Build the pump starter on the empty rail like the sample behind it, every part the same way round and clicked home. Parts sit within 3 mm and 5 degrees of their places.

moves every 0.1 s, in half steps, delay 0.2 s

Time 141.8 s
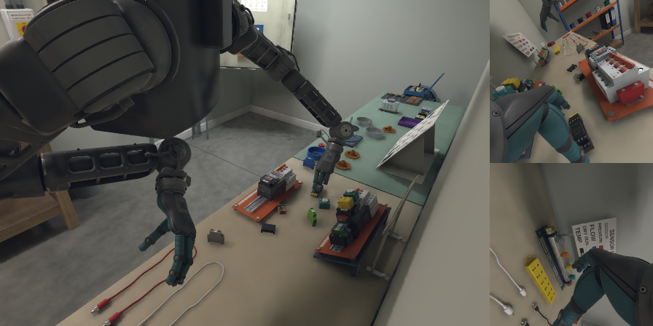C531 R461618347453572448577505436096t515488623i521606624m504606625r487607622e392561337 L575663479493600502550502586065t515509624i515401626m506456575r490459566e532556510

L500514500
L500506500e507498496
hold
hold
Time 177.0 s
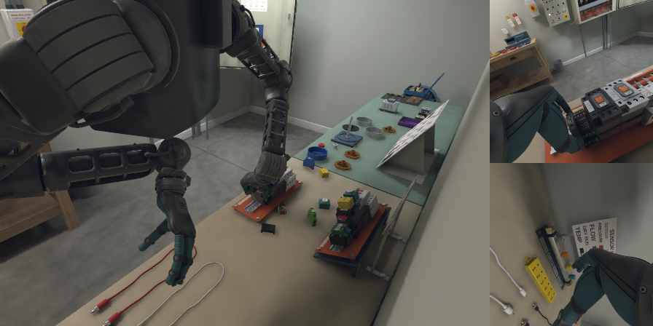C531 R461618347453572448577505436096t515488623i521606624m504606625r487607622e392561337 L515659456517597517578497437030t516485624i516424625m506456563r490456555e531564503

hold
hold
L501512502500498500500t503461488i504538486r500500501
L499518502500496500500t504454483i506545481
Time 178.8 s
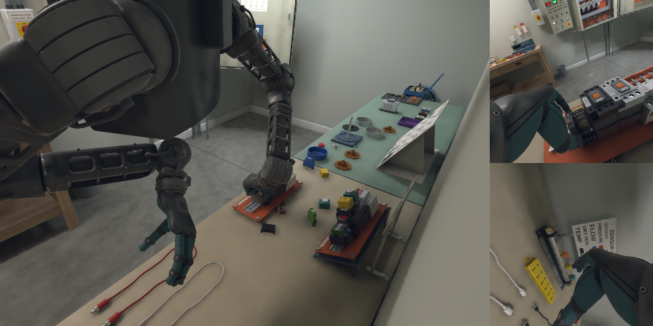C531 R461618347453572448577505436096t515488623i521606624m504606625r487607622e392561337 L515659456515597520579500438028t515482624i515422624m506456563r490456556e532565502

L498496501
L500494500
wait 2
L500496500t504466489i505539488
L499498502t501488498i501514498
Lt500501500i500499500
L500500500t500503500i499496500
Lt500504500i500495500
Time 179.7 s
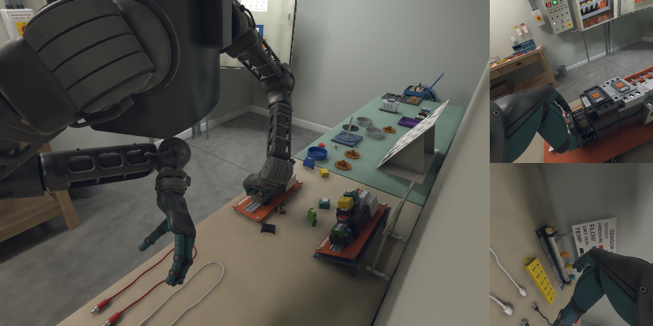C531 R461618347453572448577505436096t515488623i521606624m504606625r487607622e392561337 L515659456514597520579501439029t515483624i515421625m506456563r490456556e532565502

L500500500t501514499i500488500m500501505r500502504
L500494500t500511500i500491501m500500506r500501505
L500482500t500506500i500498500m500500506r500501505
L499466498500498500500i500503500m500500506r500501505
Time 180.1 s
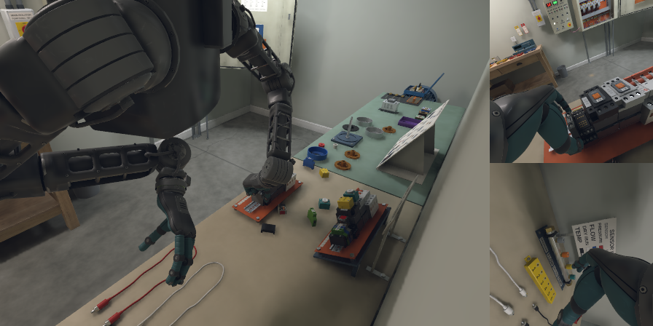C531 R461618347453572448577505436096t515488623i521606624m504606625r487607622e392561337 L515659456514597520579501439043t515492624i515411625m506456566r490458558e532565502

L499450496499494502500m500501505r500501504
L510440493495484503500t500499500r500501503
L525440491493472504500r500501502
L547456488488458507500
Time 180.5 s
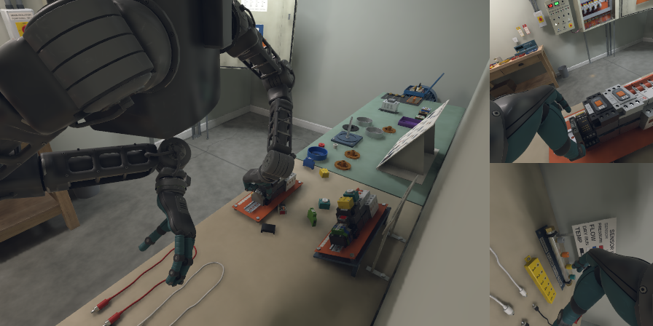C531 R461618347453572448577505436096t515488623i521606624m504606625r487607622e392561337 L516649455512597519582501443045t515494624i515412625m506457573r490459565e532561506

L564480485483448508500
L575512486482444505500
L574538487482448503500
L559554489483454501500
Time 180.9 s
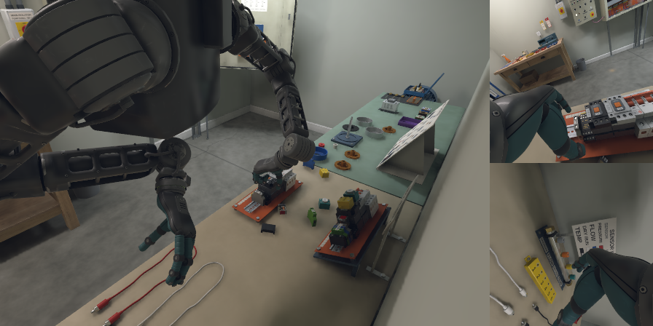C531 R461618347453572448577505436096t515488623i521606624m504606625r487607622e392561337 L528644452502599512597501475044t515494624i515412625m506457574r490460566e532554511

L544558491485460500500
L526550497490472499500
L513534499492484498500
L504518499496492499500
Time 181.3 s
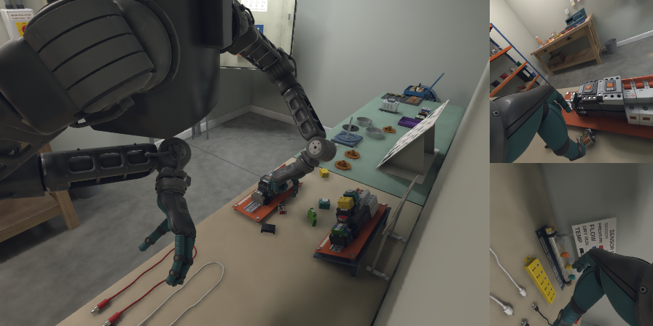C531 R461618347453572448577505436096t515488623i521606624m504606625r487607622e392561337 L537655450499600503600501502044t515494624i515412625m506457574r490460566e531557510

hold
hold
hold
hold
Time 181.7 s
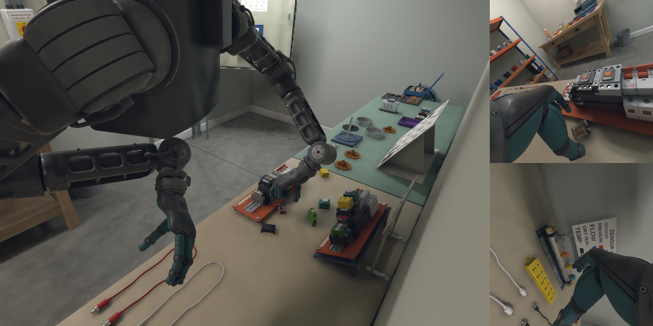C531 R461618347453572448577505436096t515488623i521606624m504606625r487607622e392561337 L538658450499600501600501507044t515494624i515412625m506457574r490460566e531557510

hold
hold
L499500498
hold
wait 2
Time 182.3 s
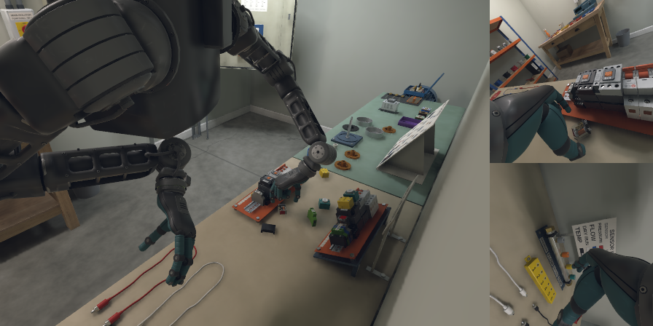C531 R461618347453572448577505436096t515488623i521606624m504606625r487607622e392561337 L538658449499600501600501507044t515494624i515412625m506457574r490460566e531557510

Lt500493500i500507500
Lt500487500i500514500
Lt500488500
Lt501496500i501505500
Lt501482497i502517497m500500498r500500498
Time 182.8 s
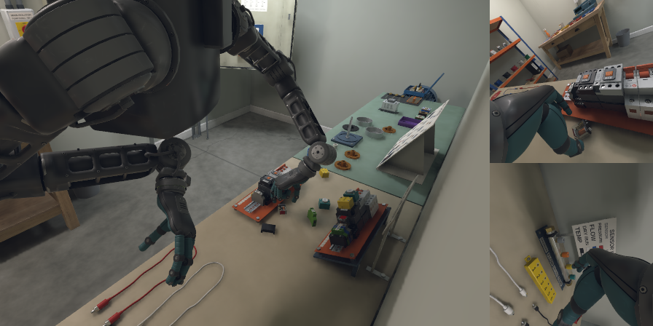C531 R461618347453572448577505436096t515488623i521606624m504606625r487607622e392561337 L538658449499600501600501507028t515484624i515424625m506457574r490460566e531557510

Lt500499500i500502500m500499501r500500501
Lt500500501i500501500r500500501
Li499493502r500500501
hold
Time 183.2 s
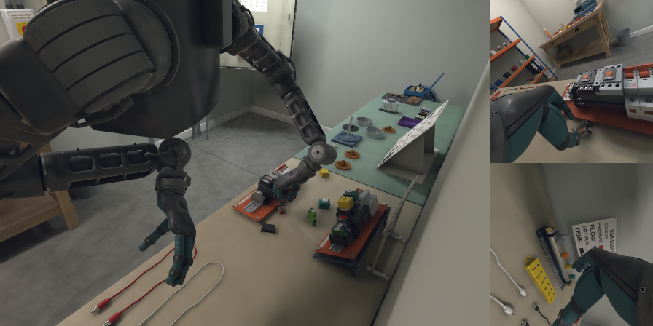C531 R461618347453572448577505436096t515488623i521606624m504606625r487607622e392561337 L538658449499600501600501507020t515478624i516430625m506456574r490460566e531557510

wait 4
L498506499500498500500
L496514499
L496524501501498502500
L496532501501498502500
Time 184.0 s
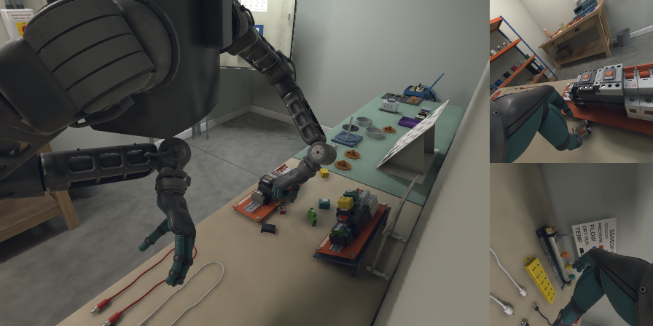C531 R461618347453572448577505436096t515488623i521606624m504606625r487607622e392561337 L538659449499600501600501508023t515480625i515426626m506456574r490460566e530558510

L498534499
L498530499
L500520500
L499514502i500499500
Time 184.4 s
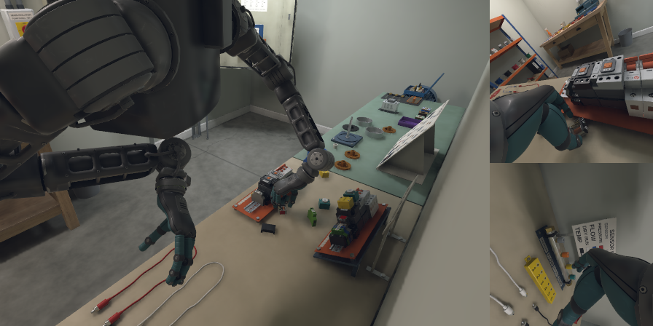C531 R461618347453572448577505436096t515488623i521606624m504606625r487607622e392561337 L537665449498600501600502509023t515480625i515427626m506456574r490460566e530561507

Li500498500
hold
L497500503500500500500i500497500
hold
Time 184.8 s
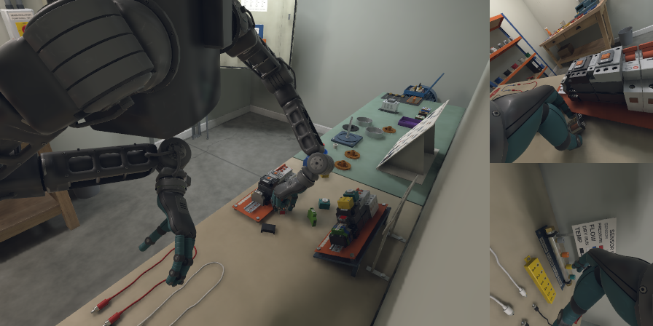C531 R461618347453572448577505436096t515488623i521606624m504606625r487607622e392561337 L537667449498600501600502509022t515480625i515429625m506456575r490460566e531562506

Li500496500
hold
Li500495501
hold
Lt500494500i500502501
Li500504500
Lt500494500i500506500
Lt500495500i500506500
Lt500495500i500506500
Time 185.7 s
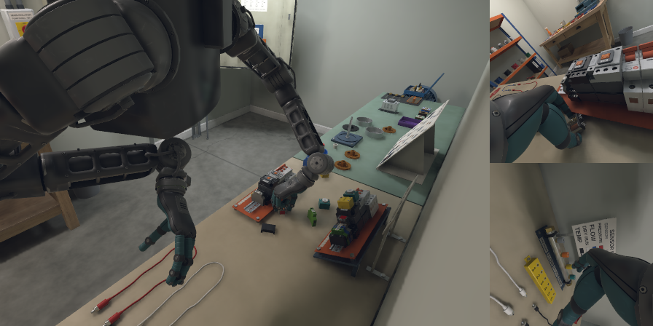C531 R461618347453572448577505436096t515488623i521606624m504606625r487607622e392561337 L537667449498600501600502509016t515475625i515431626m506456575r490460566e530562506

L500500500t500495499i501505499
Lt501486496i502514496m500500497r500500498
Lt502477492i504522492r500500497
Lt502474490i504525490m500500497r500500497
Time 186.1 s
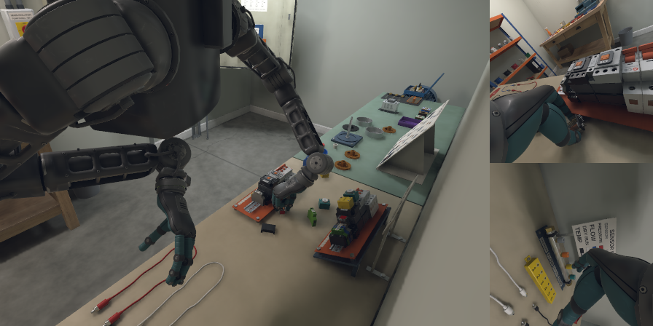C531 R461618347453572448577505436096t515488623i521606624m504606625r487607622e392561337 L537667449498600501600502509013t515473625i515434626m506456574r490460566e530562506

L500496500t502473491i504527490m500500497r500500497
L500490500m500500497r500500497
L501480498500496500500t503474491i505526490m500500497r500500497
L502472499500492500500m500500497r500500497
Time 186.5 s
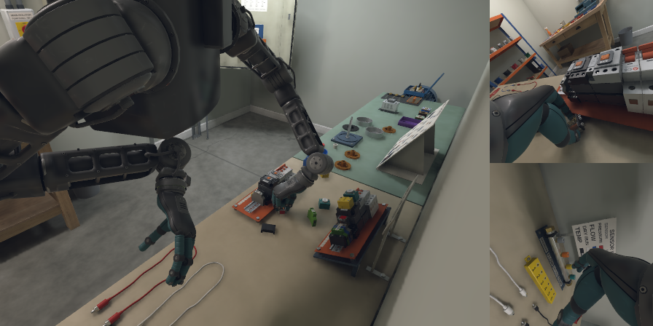C531 R461618347453572448577505436096t515488623i521606624m504606625r487607622e392561337 L537667449498600501600502509011t515471624i515435626m506456570r490460562e530562507

L503470497500480500500e498476520
L504472495498468499500m500500497r500499497
L505478491498456499500
L506486487499448498500t507474491i498526489m500500497
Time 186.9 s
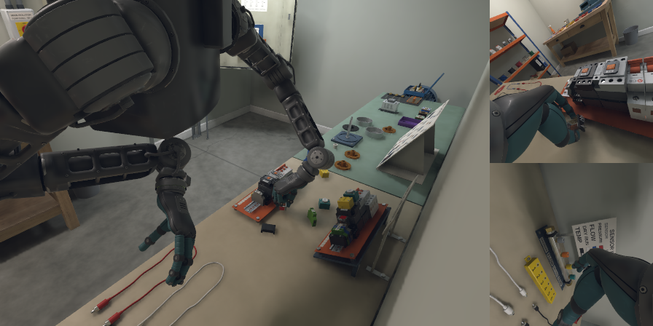C531 R461618347453572448577505436096t515488623i521606624m504606625r487607622e392561337 L537661449498600501598502519010t513471624i522435626m506456567r490460559e530558510

L507492481499444498500t508474491m500500497r500499499
L509494475500442500500
L510494472500442500500
L511492468498442499500i503525490m500499500r500499499
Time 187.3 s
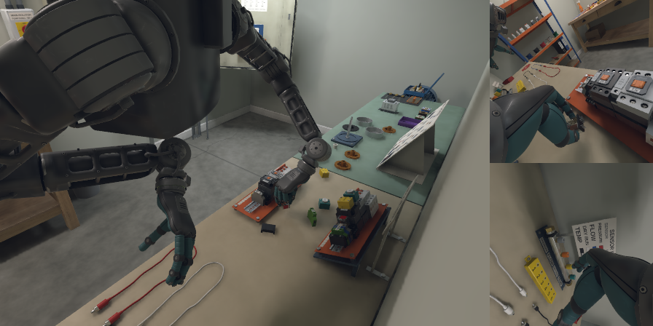C531 R461618347453572448577505436096t515488623i521606624m504606625r487607622e392561337 L539659445499600500584501554011t515471625i517435626m506456563r490458557e526555515

L510492465498442499500
L510494463500442500500
L513494460500444500500
L513494460498444499500
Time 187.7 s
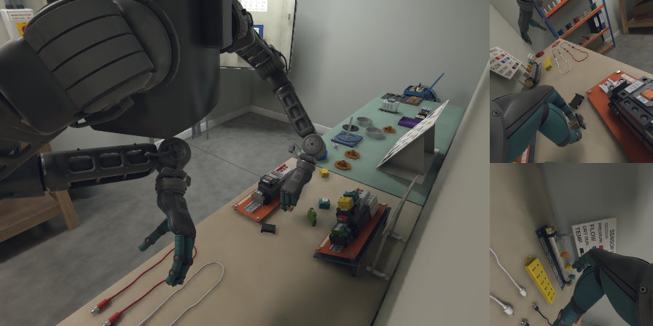C531 R461618347453572448577505436096t515488623i521606624m504606625r487607622e392561337 L541657438499600500554500584011t518472625i516435626m506455563r490457556e522554518

L513494460499442498500
L511496461500442500500
L511496461500442500500
L511498461498442499500e468530497
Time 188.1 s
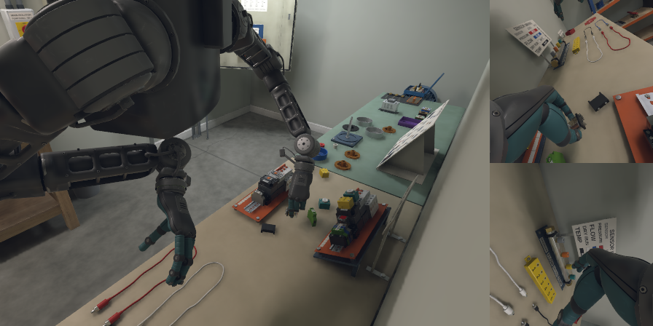C531 R461618347453572448577505436096t515488623i521606624m504606625r487607622e392561337 L544656430499600501515500599011t518472625i516435626m506455563r490457555e520554518

L510498463500442500500e448544494
L507500467500442500500
L510500472501442498500
L508504477501442498500
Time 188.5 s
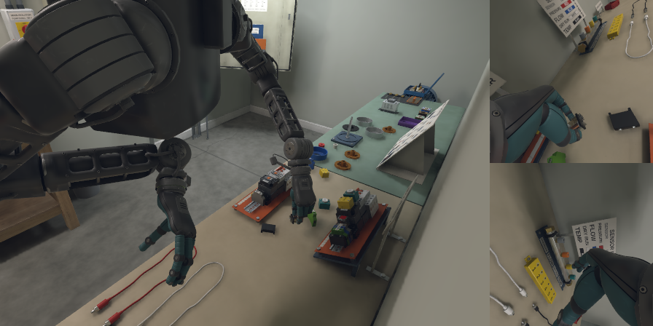C531 R461618347453572448577505436096t515488623i521606624m504606625r487607622e392561337 L546656422499600500474499597011t518472625i516435626m506455563r490457555e511562517

L507504481500442500500
L504508487500446500500
L504514493502456499500
L501520496502468499500
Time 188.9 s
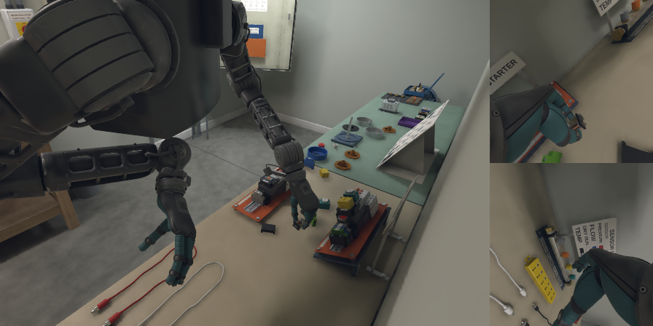C531 R461618347453572448577505436096t515488623i521606624m504606625r487607622e392561337 L547656417498600500437499578011t518472625i516435626m506455563r490457555e494574511

L501524498501482498500
L501524498500492500500
L501520498t501473490i503526490
L500514500
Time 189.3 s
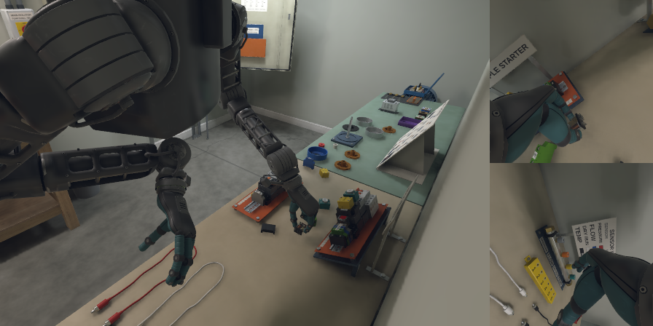C531 R461618347453572448577505436096t515488623i521606624m504606625r487607622e392561337 L548660417499600500423499563011t518472625i516435626m506455563r490457555e486580505

hold
hold
hold
hold
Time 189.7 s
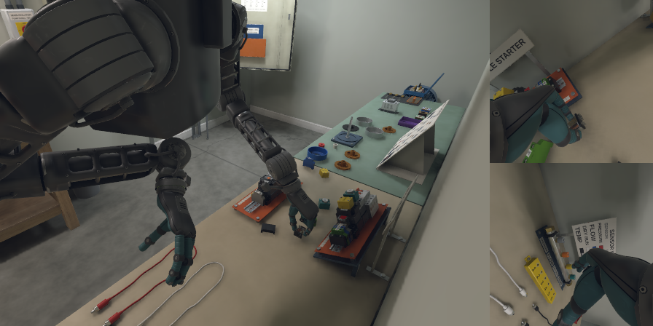C531 R461618347453572448577505436096t515488623i521606624m504606625r487607622e392561337 L548663417499600500422499563011t517471625i515435626m506455563r490457555e486580504

hold
L500504500503502497500
L500508500504504495500
L498514499505506495500
L499518502505506495500t500474491
L500516500504504495500
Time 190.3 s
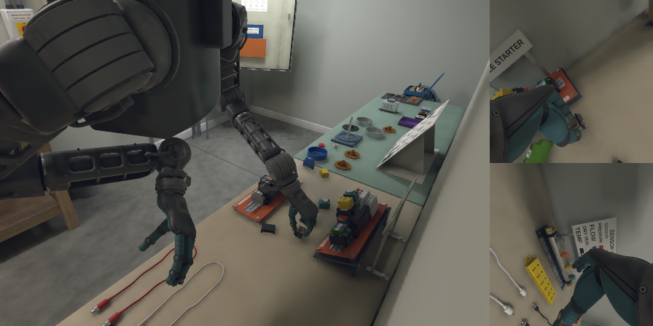C531 R461618347453572448577505436096t515488623i521606624m504606625r487607622e392561337 L548664417501600502424499565011t517471625i515435626m506455563r490457555e486581503

L500512500
L500508500
hold
L500502500
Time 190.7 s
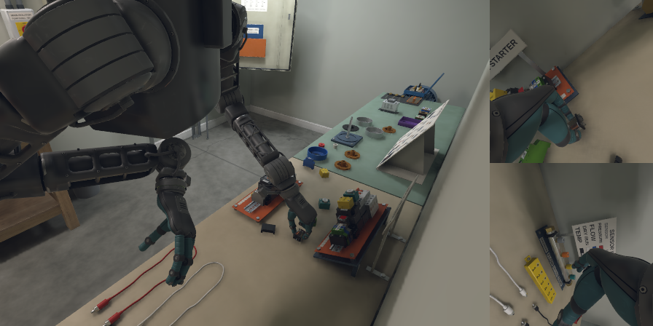C531 R461618347453572448577505436096t515488623i521606624m504606625r487607622e392561337 L547667417504600505425500566011t516471625i515435626m506455563r490457555e485582502

L500502500
L500502500502500501500
hold
hold
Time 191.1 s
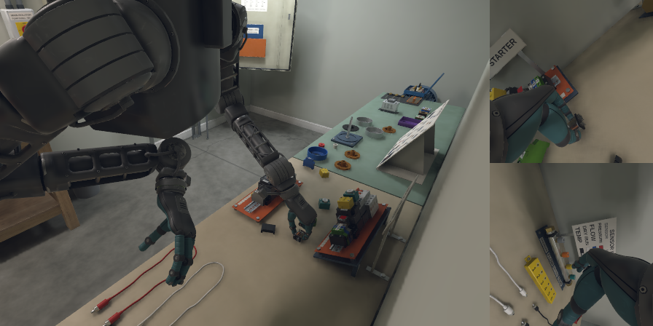C531 R461618347453572448577505436096t515488623i521606624m504606625r487607622e392561337 L548668417504600505425500566011t516471625i515435626m506455563r490457555e485582502

Lt500480494i503520493
Lt500493498i501507498
Lt500501500i500499500
Lt500503500i500497500
Lt500505500i500495500
Lt500514499i501486499m500502503r500502505
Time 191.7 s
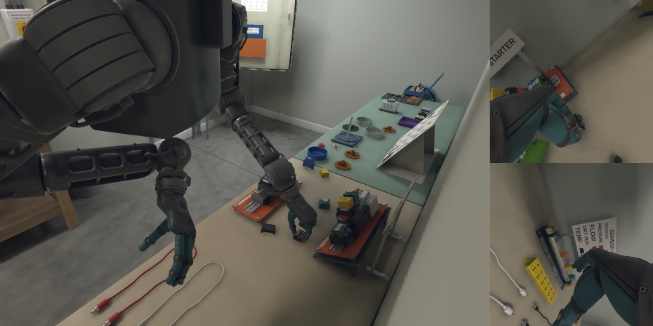C531 R461618347453572448577505436096t515488623i521606624m504606625r487607622e392561337 L548668417503600505425499566014t516473625i515433626m506455563r490457555e485582502

Lt499511500i500489500m500501506r500501505
Lt499507500i500493500r500500506
Li500499500m500500506r500501506
Lt500499500i500501500m500500506
